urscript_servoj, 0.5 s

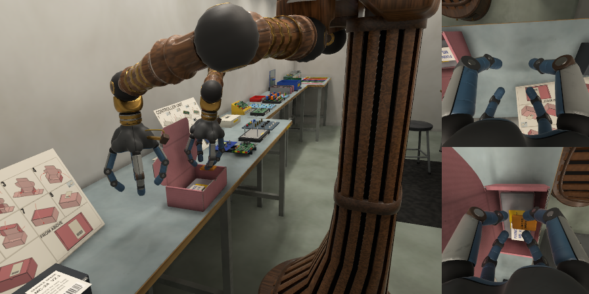R joints 1 85 -108 110 69 -78 -26, 473 182 925, 17 1 -99, -75 64 -12, 52, tips 0 -35 179, 36 0 179, 0 36 179, -36 0 179. L joints 91 92 -105 119 85 -76 -17, 486 542 985, 0 0 -100, -71 70 0, 84, tips 0 52 179, 52 0 179, 0 -52 179, -52 0 179. Torso joints 391. Base. Camera -125 1203 1362, 43 -85 -31, -90 -44 -4
servoj([0.0174, 1.4875, -1.8821, 1.9188, 1.2076, -1.3634, -0.4618]) # right
rq_move(188) # right
set_thumb([0.000, -0.035, 0.179]) # right
set_index([0.036, 0.000, 0.179]) # right
set_middle([0.000, 0.036, 0.179]) # right
set_ring([-0.036, 0.000, 0.179]) # right
servoj([1.5920, 1.6043, -1.8283, 2.0705, 1.4754, -1.3307, -0.2960]) # left
rq_move(145) # left
set_thumb([0.000, 0.052, 0.179]) # left
set_index([0.052, 0.000, 0.179]) # left
set_middle([0.000, -0.052, 0.179]) # left
set_ring([-0.052, 0.000, 0.179]) # left
set_torso([0.391])
set_base([0.000, 0.000, 0.0000])

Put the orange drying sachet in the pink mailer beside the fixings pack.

servoj([0.0136, 1.4293, -1.9314, 1.8350, 1.1799, -1.3020, -0.5206]) # right
rq_move(207) # right
set_thumb([0.000, -0.036, 0.179]) # right
set_index([0.027, 0.006, 0.176]) # right
set_middle([0.006, 0.028, 0.175]) # right
set_ring([-0.035, 0.000, 0.179]) # right
servoj([1.5928, 1.6056, -1.8265, 2.0716, 1.4772, -1.3315, -0.2961]) # left
set_index([0.051, 0.000, 0.179]) # left
set_torso([0.390])
set_base([0.000, 0.000, -0.0002])
